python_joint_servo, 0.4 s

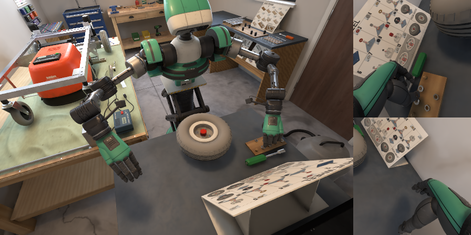R joints 76 65 -44 74 89 -78 -25, 584 -436 194, 0 0 -100, 89 46 0, 95, tips 15 -8 124, 21 102 126, 4 102 125, -12 103 122, -27 100 104. L joints 76 47 -72 91 67 -52 2, 617 155 55, 13 7 -99, -76 65 -5, 12, tips 15 -28 125, 16 -65 126, 6 -43 74, -10 -40 66, -22 -39 60. Torso joints 233. Base. Camera 939 -349 690, -70 20 -69, 34 94 -7
right.servo_j([1.320, 1.139, -0.768, 1.288, 1.548, -1.355, -0.430])
right.gripper.move(0.095)
right.move_thumb(0.015, -0.008, 0.124)
right.move_index(0.021, 0.102, 0.126)
right.move_middle(0.004, 0.102, 0.125)
right.move_ring(-0.012, 0.103, 0.122)
right.move_little(-0.027, 0.100, 0.104)
left.servo_j([1.329, 0.824, -1.249, 1.594, 1.162, -0.916, 0.028])
left.gripper.move(0.012)
left.move_thumb(0.015, -0.028, 0.125)
left.move_index(0.016, -0.065, 0.126)
left.move_middle(0.006, -0.043, 0.074)
left.move_ring(-0.010, -0.040, 0.066)
left.move_little(-0.022, -0.039, 0.060)
torso.move(0.233)
base.move(0.000, 0.000, 0.000)

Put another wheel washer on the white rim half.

right.move_thumb(0.015, -0.009, 0.124)
right.move_index(0.021, 0.102, 0.125)
right.move_little(-0.028, 0.102, 0.104)
left.servo_j([1.321, 0.819, -1.252, 1.587, 1.154, -0.905, 0.028])
left.move_thumb(0.015, -0.027, 0.125)
left.move_index(0.015, -0.065, 0.126)
base.move(0.000, 0.000, -0.001)
